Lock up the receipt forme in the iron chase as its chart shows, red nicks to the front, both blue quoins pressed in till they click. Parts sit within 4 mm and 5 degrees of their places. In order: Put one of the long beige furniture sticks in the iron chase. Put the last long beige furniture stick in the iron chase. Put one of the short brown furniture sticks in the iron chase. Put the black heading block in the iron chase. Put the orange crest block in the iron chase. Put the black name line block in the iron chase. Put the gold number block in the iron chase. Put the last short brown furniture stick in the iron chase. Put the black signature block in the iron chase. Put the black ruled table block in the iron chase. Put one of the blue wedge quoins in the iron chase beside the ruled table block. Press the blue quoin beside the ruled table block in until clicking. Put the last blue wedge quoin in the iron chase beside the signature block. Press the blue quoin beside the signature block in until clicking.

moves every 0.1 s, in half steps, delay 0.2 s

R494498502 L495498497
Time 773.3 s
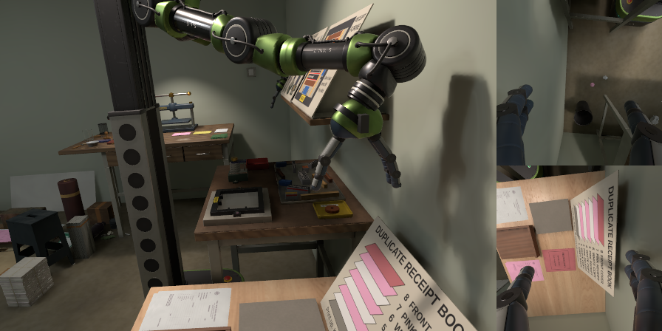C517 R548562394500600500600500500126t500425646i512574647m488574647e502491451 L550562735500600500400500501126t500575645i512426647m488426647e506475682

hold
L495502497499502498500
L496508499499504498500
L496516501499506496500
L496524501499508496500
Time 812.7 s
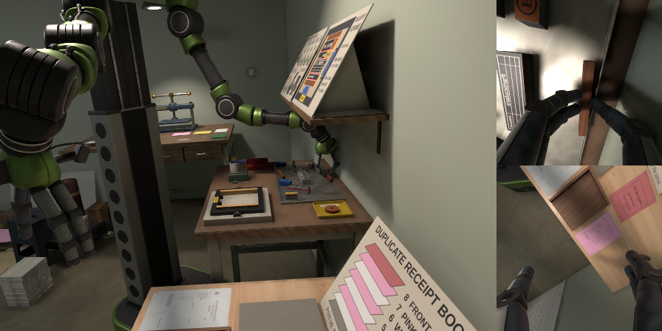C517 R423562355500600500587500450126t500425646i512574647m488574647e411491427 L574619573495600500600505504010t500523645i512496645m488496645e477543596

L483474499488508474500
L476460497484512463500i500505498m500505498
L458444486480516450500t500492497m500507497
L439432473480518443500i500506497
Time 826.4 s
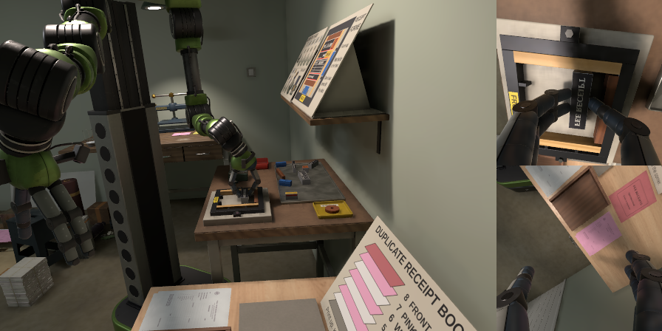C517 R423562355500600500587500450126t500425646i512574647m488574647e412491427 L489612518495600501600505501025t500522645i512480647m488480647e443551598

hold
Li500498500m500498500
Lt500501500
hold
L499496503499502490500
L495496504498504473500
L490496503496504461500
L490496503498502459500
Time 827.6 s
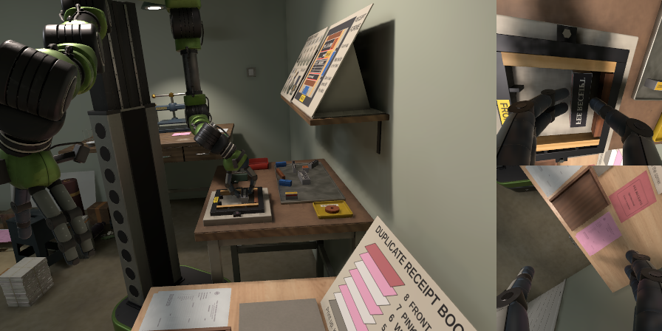C517 R423562355500600500587500450126t500425646i512574647m488574647e412491427 L489611518520598500598480499029t500524645i512477647m488477647e440552602

L528500502
L520500504i500501500m500501500
L511498503
L505498503i500502500
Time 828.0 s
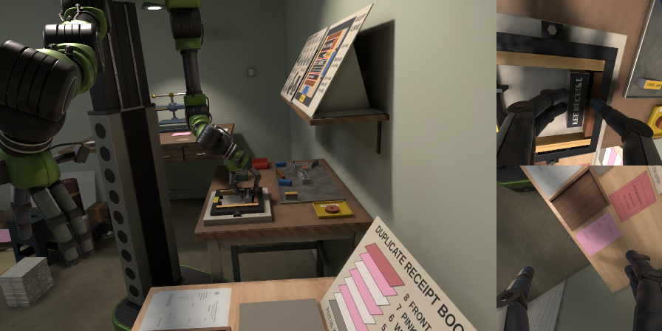C517 R423562355500600500587500450126t500425646i512574647m488574647e412491427 L494612518521598500598479500030t500524645i512476647m488476647e441552601

L499496503500500500500m500502500
L494492502501500502500
L492482502500500508500
L492470502499500517500
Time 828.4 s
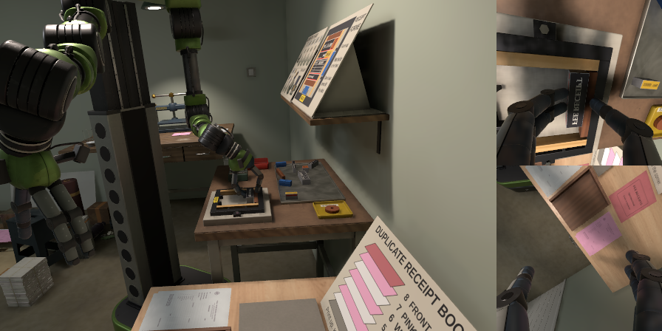C517 R423562355500600500587500450126t500425646i512574647m488574647e412491427 L495611518521598500598479499030t500524645i512477647m488476647e441552601

L494468502499500517500i500500499
L497478503i500499500m500499500
Li500499500
hold
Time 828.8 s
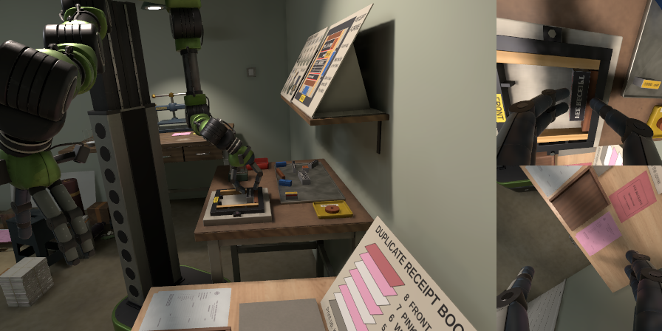C517 R423562355500600500587500450126t500425646i512574647m488574647e412491427 L493607518513599500599487500029t500524645i512478646m488478647e441552601

hold
L505484511499500503500t500502500i500498500m500498500
L515468522497498505500
L533464544
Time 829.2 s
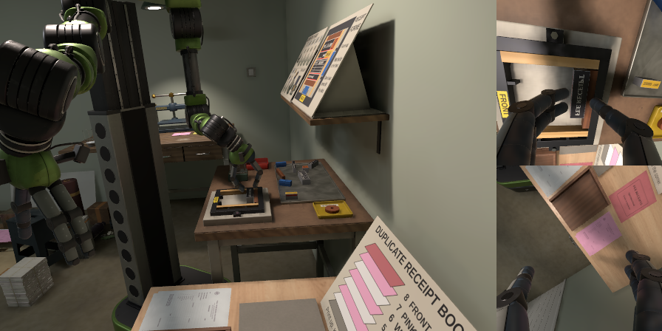C517 R423562355500600500587500450126t500425646i512574647m488574647e412491427 L493606518512599500599488499029t500524645i512477646m488477647e441552601

L548470567499496503500
L562482585
L570492596499498498500
L574498603499500496500
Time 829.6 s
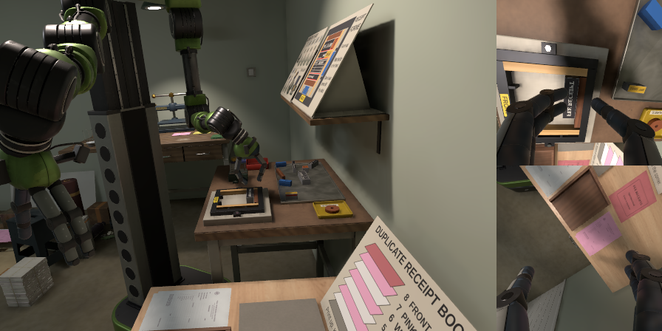C517 R423562355500600500587500450126t500425646i512574647m488574647e412491427 L500601527510600499600490501033t500526645i512475647m488475647e439552606

L576502602500500494500
L577502604500500494500
L576504602500500494500
L575506604500500494500
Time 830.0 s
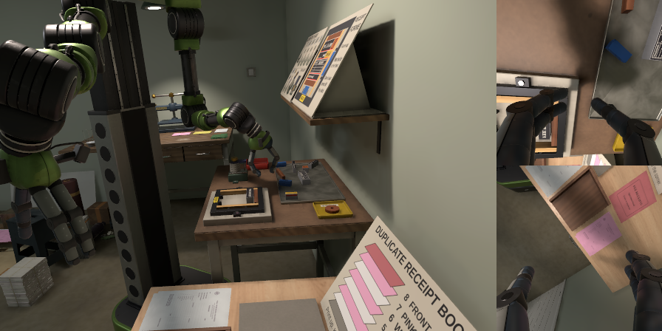C517 R423562355500600500587500450126t500425646i512574647m488574647e412491427 L513601544511599498599489502033t500526645i512475647m488475647e434552612

L577506604500500492500
L577506604500500492500
L577506604501500491500
L576506602
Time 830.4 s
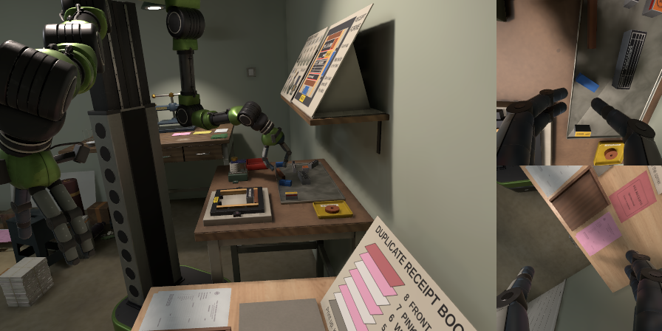C517 R423562355500600500587500450126t500425646i512574647m488574647e412491427 L527602562514599498599486501033t500526645i512475647m488475647e430551612

L576508602502498493500
L576510602500498494500
L576512602500498494500
L572520595501496496500
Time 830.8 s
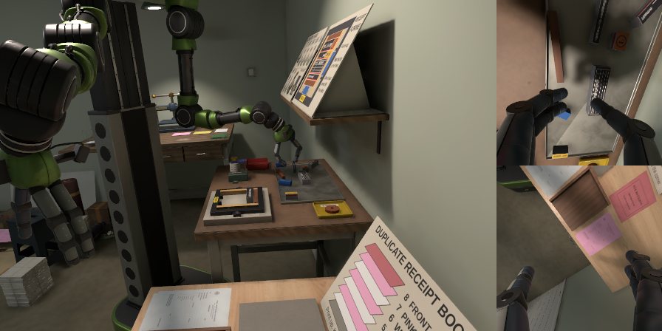C517 R423562355500600500587500450126t500425646i512574647m488574647e412491427 L541603580518598498598482502033t500526645i512475647m488475647e432552609

L566530584502494499500
L551540564503492503500
L536542541504492507500
L519530521
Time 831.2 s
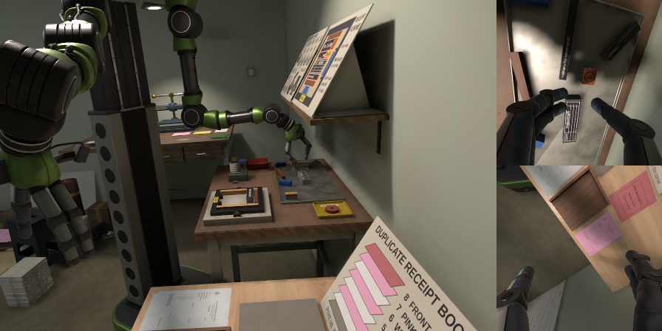C517 R423562355500600500587500450126t500425646i512574647m488574647e412491427 L553607596519598499598481504033t500526645i512475647m488475647e441552606

hold
hold
hold
L499506503500500506500
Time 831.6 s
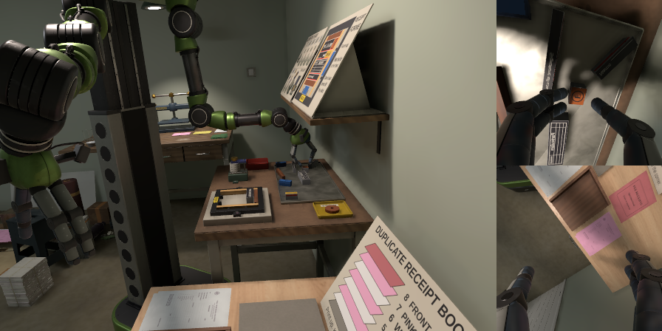C517 R423562355500600500587500450126t500425646i512574647m488574647e412491427 L557612600516599501598484507033t500526645i512475647m488475647e445552606

L501514504498500515500
L503520503498500521500
L503524503498500526500
L503520501499500523500
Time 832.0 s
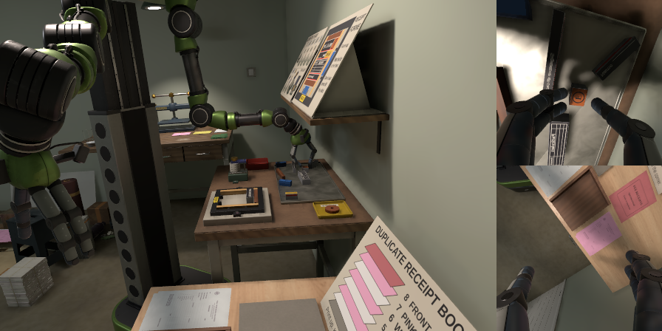C517 R423562355500600500587500450126t500425646i512574647m488574647e412491427 L557614600511599501599489507033t500526645i512475647m488475647e449551606

L501516502498500520500
hold
hold
hold
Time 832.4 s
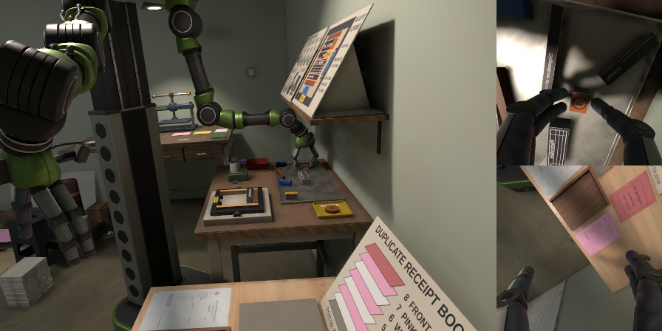C517 R423562355500600500587500450126t500425646i512574647m488574647e412491427 L557617600497600500600503507033t500526645i512475647m488475647e455550605

hold
hold
Lt500497500i500504500m500505500
Lt500496500i500505500m500506500
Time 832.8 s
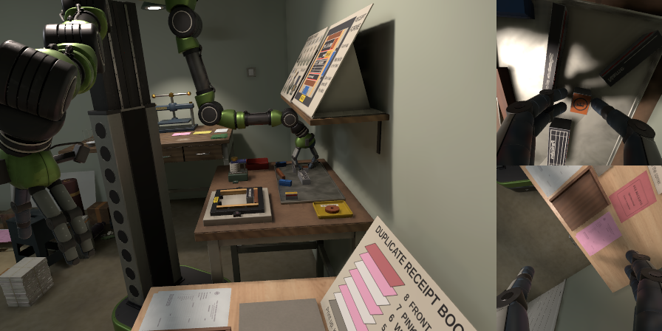C517 R423562355500600500587500450126t500425646i512574647m488574647e411491427 L557617600496600499600504507033t500526645i512475647m488475647e456550605

hold
Lt500496500i500505500m500506500
Lt500499500i500505500m500506499
Lt500501500i500505500m500501499
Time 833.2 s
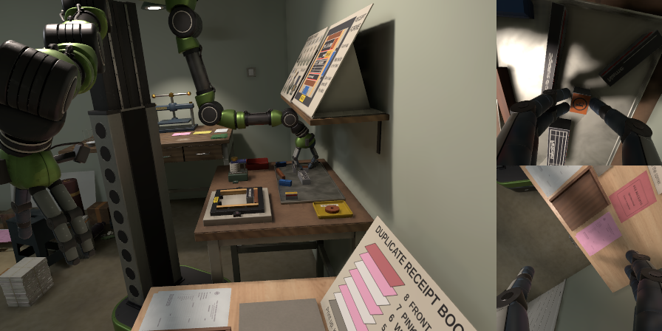C517 R423562355500600500587500450126t500425646i512574647m488574647e411491427 L557617600496600499600504507025t500522645i512480647m488480647e456550605

Li500505500
Lt500497499i500501499m500503499
Lt500492498i500503499m500506499
Lt500488497i500505498m500509498
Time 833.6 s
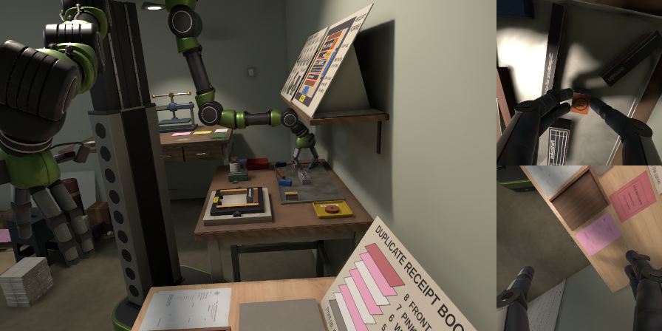C517 R423562355500600500587500450126t500425646i512574647m488574647e411491427 L557617600496600499600504507024t500524645i512484647m488481646e456550605

L499498503499500498500t500488496i500507497m500509497
L496490501501500489500m500509497
L489478497499500477500t500490497i500508497m500510497
L477456488499502463500
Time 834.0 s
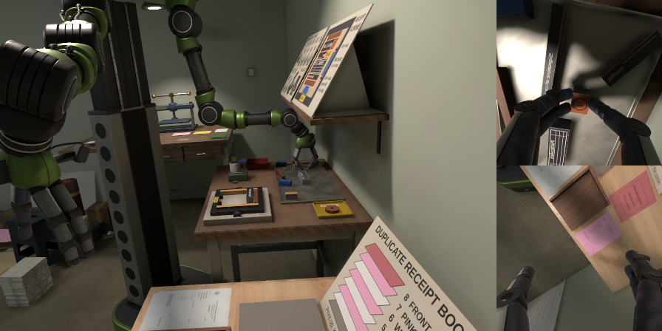C517 R423562355500600500587500450126t500425646i512574647m488574647e411491427 L557617600498600500600502507021t500521645i512483646m488482647e454551605

L466436477498502454500
L449422451498502459500
L435422426497502470500
L428436403
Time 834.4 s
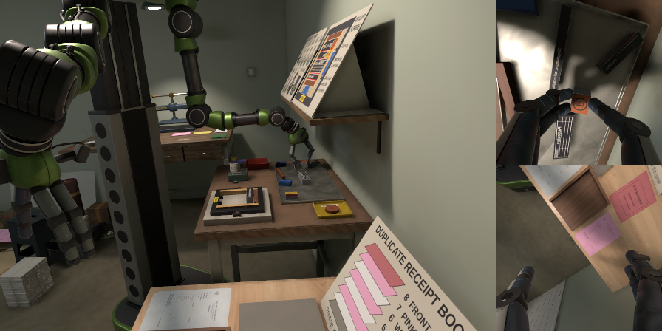C517 R423562355500600500587500450126t500425646i512574647m488574647e411491427 L552607595522598499597478506021t500521645i512483646m488482647e437552607

L422456390499500498500
L421472382498498507500
L419482381500498513500
L418484379498498515500
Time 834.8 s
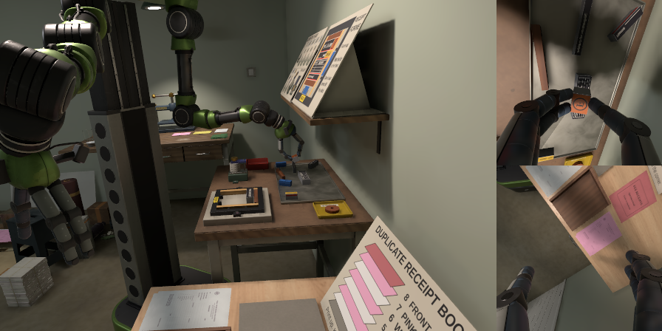C517 R423562355500600500587500450126t500425646i512574647m488574647e412490427 L539598576527596498596473506021t500521645i512483646m488482647e428551612

L418484379499498517500
L417484377499498517500
L417486377499498517500
L419486376499498517500
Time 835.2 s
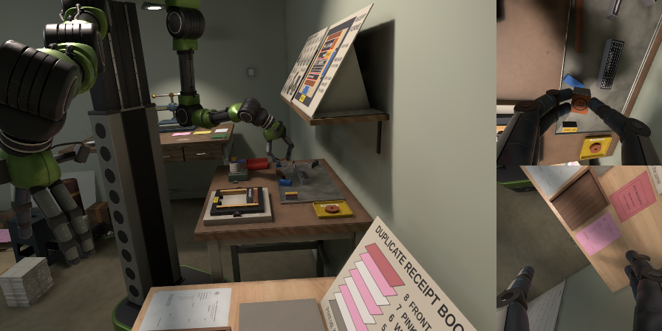C517 R423562355500600500587500450126t500425646i512574647m488574647e412491427 L524595555519598499598481507021t500521645i512483646m488482647e433552612

L419486376500498519500
L419488376500500519500
L417492377500500519500
L417500377499498517500
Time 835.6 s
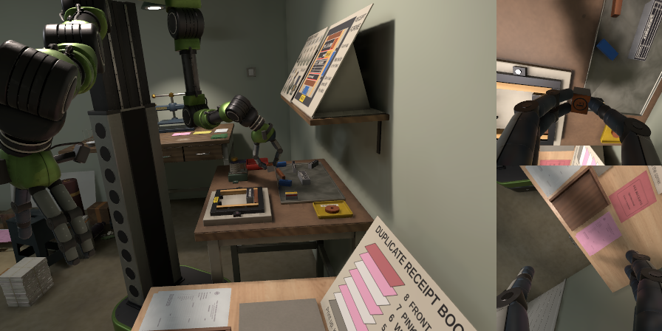C517 R423562355500600500587500450126t500425646i512574647m488574647e412491427 L510593532510599499599490508021t500521645i512483646m488482647e441552604

L421510380499498517500
L430532396500498515500
L443550417500500513500
L459558444501500510500
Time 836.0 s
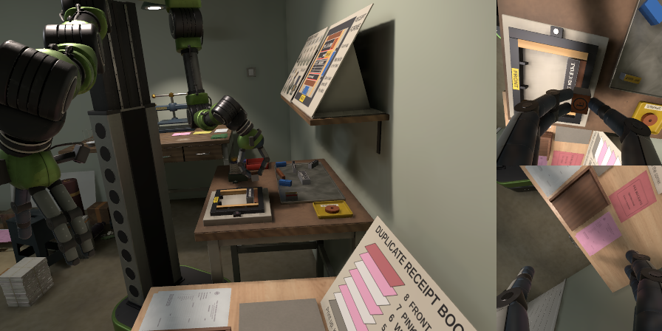C517 R423562355500600500587500450126t500425646i512574647m488574647e412491427 L496595511501600499600499509021t500521645i512483646m488482647e446550590

L475554466
L487536485
L494516495
hold
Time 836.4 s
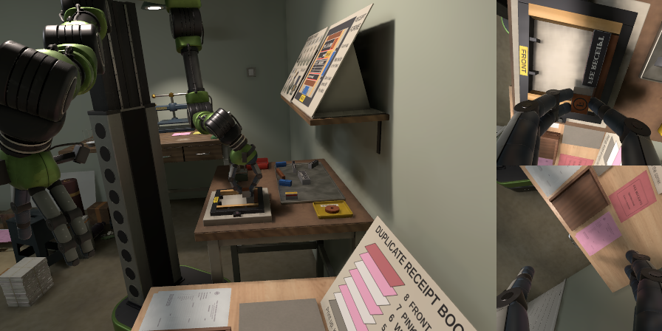C517 R423562355500600500587500450126t500425646i512574647m488574647e412491427 L490605503497600500600503509021t500521645i512483646m488482647e447549584

hold
hold
L499510503500502500500
L497522503500506500500
L497530503
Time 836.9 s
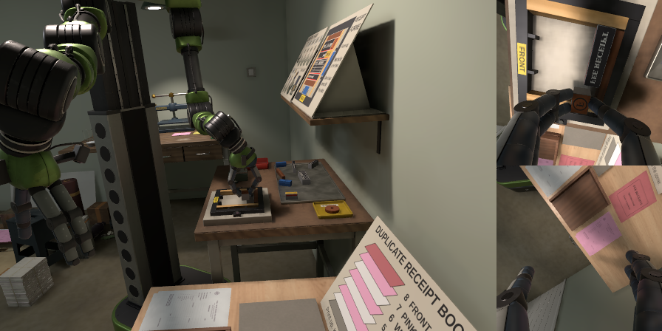C517 R423562355500600500587500450126t500425646i512574647m488574647e412491427 L490606502496600500600504509021t500521645i512483646m488482647e447549584

L499530503
L499524503
L499516503i500507498m500511496
hold
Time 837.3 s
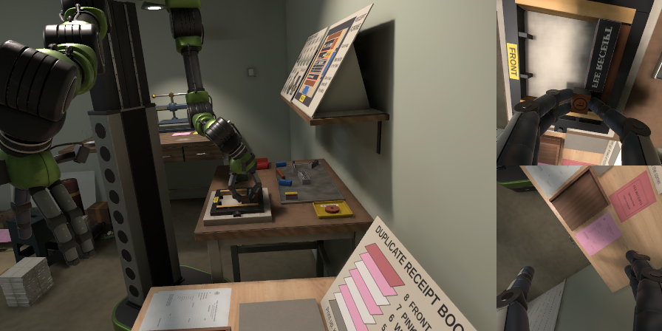C517 R423562355500600500587500450126t500425646i512574647m488574647e412491427 L490611503496600500600504507021t500521645i512483646m488482647e447549584

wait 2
Lt500495499i500504499m500505499
Lt500499500i500499500m500500501
Lt500501500i500498500m500498500
Lt500503500i500497500m500497500
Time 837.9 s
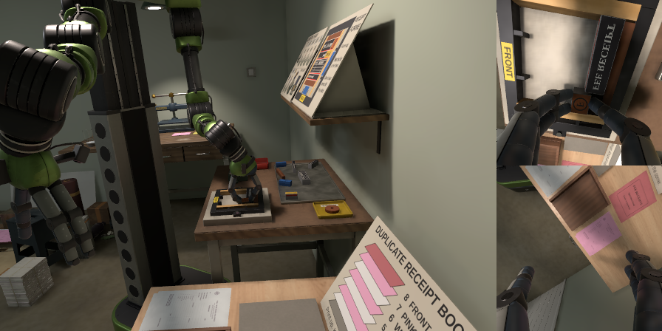C517 R423562355500600500587500450126t500425646i512574647m488574647e412491427 L490612503496600500600504507024t500522645i512482647m488481647e447549584

hold
hold
Li500498500m500498500
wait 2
L501498502
L501496502499504490500
L498496501500512475500
L494496502501514464500t500501500
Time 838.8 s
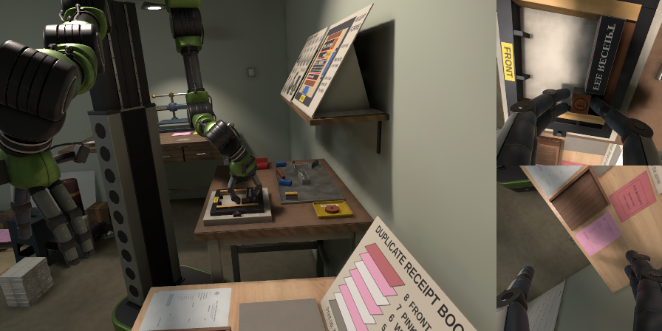C517 R423562355500600500587500450126t500425646i512574647m488574647e412491427 L490612502497600500600503506028t500524645i512479647m488478647e447549584

L492496500501510462500
L497498503499504469500t500499500i500499500
L509500503t500499500m500499500
L520500502i500498500
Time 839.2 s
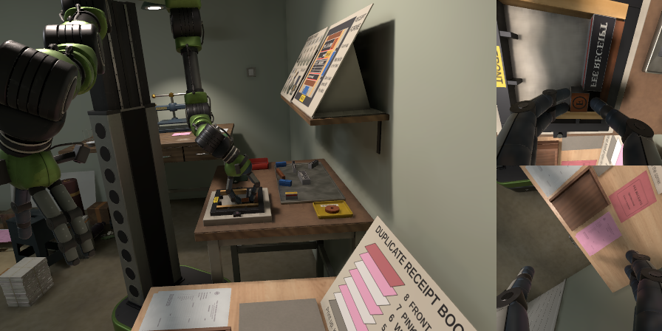C517 R423562355500600500587500450126t500425646i512574647m488574647e412491427 L490612502517599500599483500029t500525645i512479647m488478647e443550587

L523498501i500499500
L521498502
L518498503
hold
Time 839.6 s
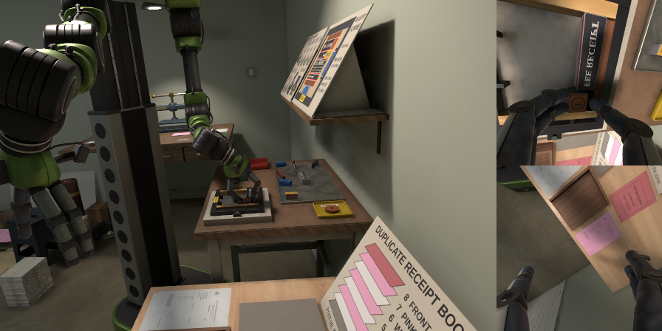C517 R423562355500600500587500450126t500425646i512574647m488574647e412491427 L493612502522598499598478500029t500524645i512477647m488477647e444550586

L505500503
L499496503500500500500
L492492502501500504500
L490482503500500508500
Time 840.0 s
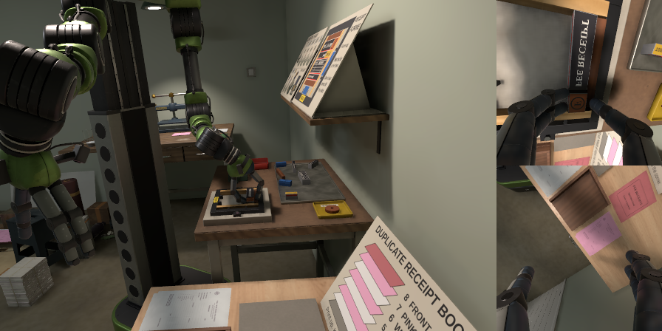C517 R423562355500600500587500450126t500425646i512574647m488574647e412491427 L495612502522598499598478500030t500524645i512477647m488477647e444550586

L492470502501500516500
L497468503499500517500
L499476503
hold
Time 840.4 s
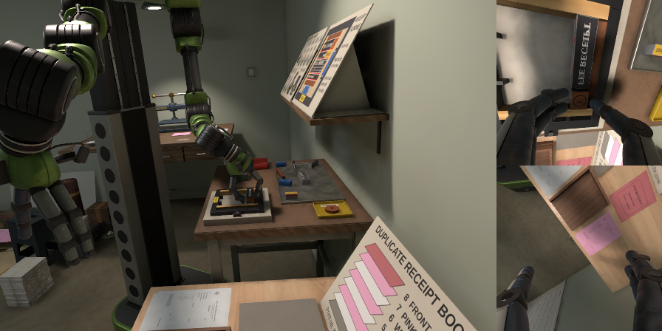C517 R423562355500600500587500450126t500425646i512574647m488574647e412491427 L493608502515599500599485500030t500524645i512477647m488477647e445550586

hold
hold
L503490510496488499500
L506480519491472499500
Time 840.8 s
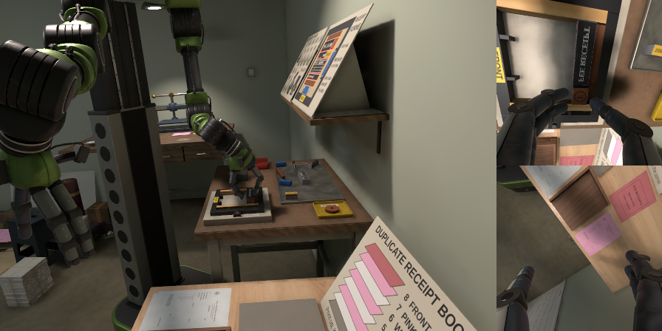C517 R423562355500600500587500450126t500425646i512574647m488574647e412491427 L493606502512599500599488500030t500524645i512477647m488477647e445550586

L512470532485454498500
L518466543478438496500
L526470557474424496500
L533478565472414496500
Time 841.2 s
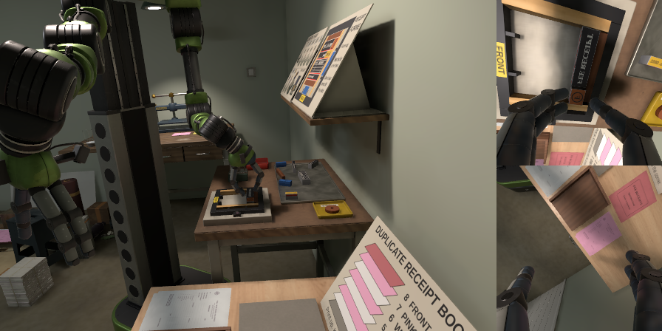C517 R423562355500600500587500450126t500425646i512574647m488574647e412491427 L495603506513599496597488519030t500524645i512477647m488477647e445550589

L540488573468408498500
L542496575466406498500
L544502579465404501500
L544504579465406501500
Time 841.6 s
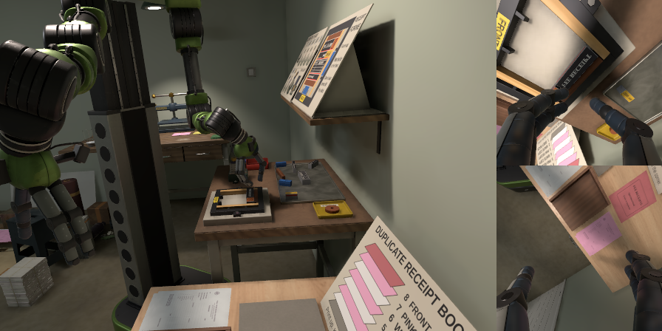C517 R423562355500600500587500450126t500425646i512574647m488574647e412491427 L501599517520597485574495568030t500524645i512477647m488477647e444551594

L544508580463406503500
L544510580460408506500
L545510582459408509500
L546510580457408509500
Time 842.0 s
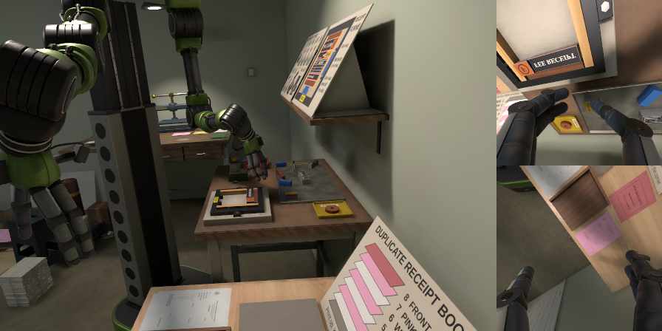C517 R423562355500600500587500450126t500425646i512574647m488574647e412491427 L509600530530593478524515596030t500524645i512477647m488477647e443552601

L546508580457408511500
L546508580456410514500
L545508578457410516500
L545508578455412518500
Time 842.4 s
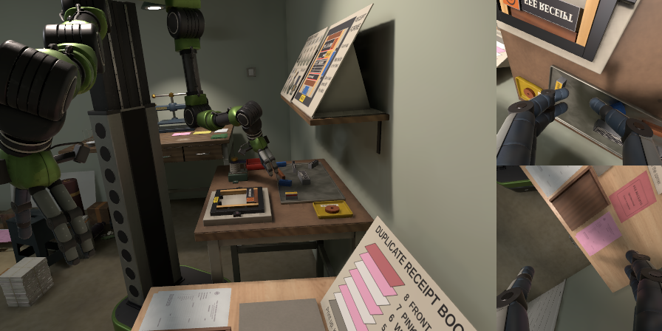C517 R423562355500600500587500450126t500425646i512574647m488574647e412491427 L518602544538588473468540586030t500524645i512477647m488477647e440552605

L544508579455412518500
L544506579453412519500
L544506579453412519500
L545506578452414519500
